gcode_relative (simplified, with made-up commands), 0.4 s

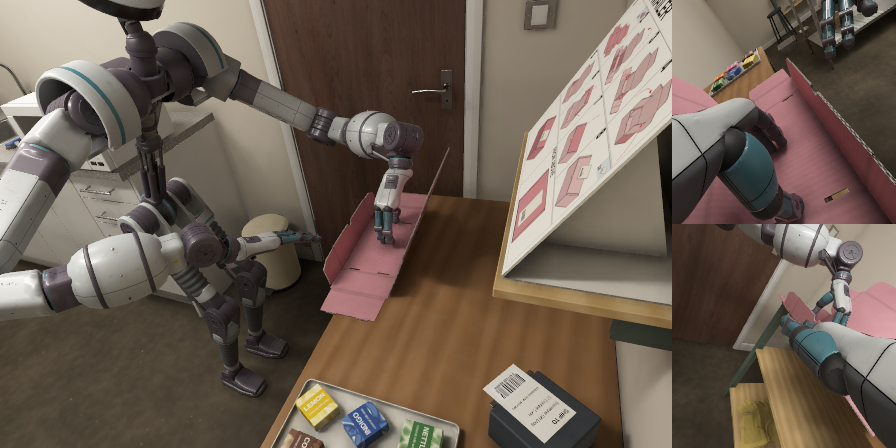R 471 -170 849, 12 17 -98, 55 81 21, 35, tips 72 128 92, 37 177 120, 6 189 126. L 716 54 862, 1 0 -100, -3 100 0, 75, tips 21 -10 153, 30 -105 154, 6 -105 154. Base. Camera 1068 -832 1576, -42 70 -58, 90 40 -16

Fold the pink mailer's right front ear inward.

T1 G91 G1 X23.3 Y-68.2 Z45.4 A0.1 B0.2 C3.2 S35.3
T2 G91 G1 X0.0 Y0.0 Z0.0 A0.0 B0.0 C0.0 S75.1
